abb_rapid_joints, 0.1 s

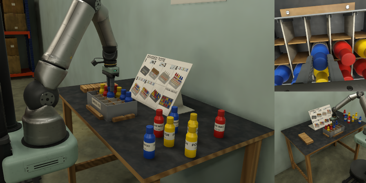R joints -9 28 34 107 -20 51 52, 435 285 125, 0 0 -100, 0 100 0, 26. Torso joints 522. Base. Camera -97 -867 482, 50 82 -28, 86 -52 1
MoveAbsJ [-8.7,27.7,34.2,106.7,-19.5,51.5,52.0], vmax, fine, tool0;
g_MoveTo 25.7;
Set_torso [522.1];
Set_base [0.0,0.0,0.0];

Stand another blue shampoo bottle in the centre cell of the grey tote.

MoveAbsJ [-9.2,28.5,33.7,107.2,-20.1,50.3,52.4], vmax, fine, tool0;
g_MoveTo 0.0;
Set_base [0.0,0.1,0.0];
